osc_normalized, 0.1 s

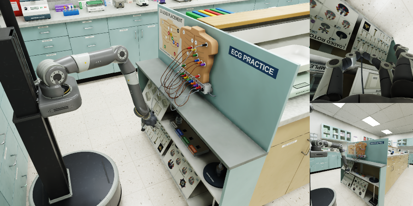R 646 91 452, 44 26 -86, -52 85 -1, 4, tips 0 -15 175, 30 99 175, 0 13 177, -30 99 174. Base. Camera 135 -1157 1580, 32 77 -56, 92 -39 -2

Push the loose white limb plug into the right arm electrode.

[-0.064, 0.029, 0.111, 0.042, -0.024, -0.071, 1.00, 0.000, 0.000, 0.000, 0.000, -0.011, 0.003, 0.000, 0.000, 0.000, 0.000, -0.011, 0.006, 0.000, 0.000, 0.000]
